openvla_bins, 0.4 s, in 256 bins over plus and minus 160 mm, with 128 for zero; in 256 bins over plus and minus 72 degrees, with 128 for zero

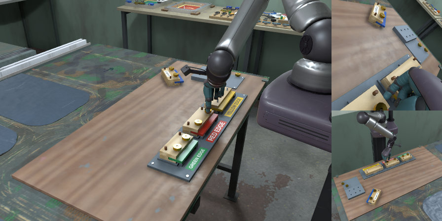R 152 -16 1097, -2 87 49, 8 -49 87, 19, tips 15 23 124, 16 71 126, 6 43 74, -10 41 66, -21 40 59. Base. Camera 602, 1 -87 -50

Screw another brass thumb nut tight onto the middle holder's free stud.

127 128 128 130 50 84 51 128 128 128 128 128 128 128 128 128 128 128 128 128 128 128 128 128 128
